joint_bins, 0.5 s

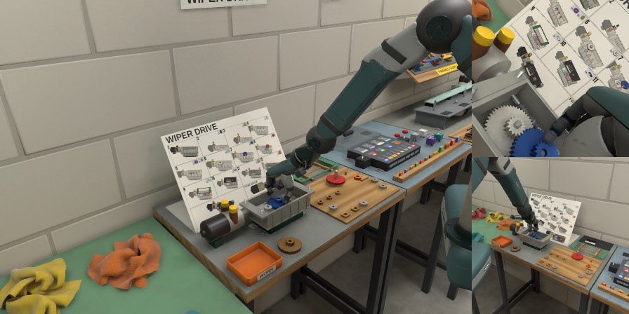R joints -76 46 100 -4 0, 198 600 932, 0 1 -100, 25 97 1, 16, tips 15 25 124, 15 69 125, 7 44 69. Torso joints 721. Base. Camera -648 315 1472, 82 40 -41, 43 -90 -4

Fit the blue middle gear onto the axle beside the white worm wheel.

133 111 134 138 128 0 129 140 126 129 117 126 128 127 127 128 128 128 128
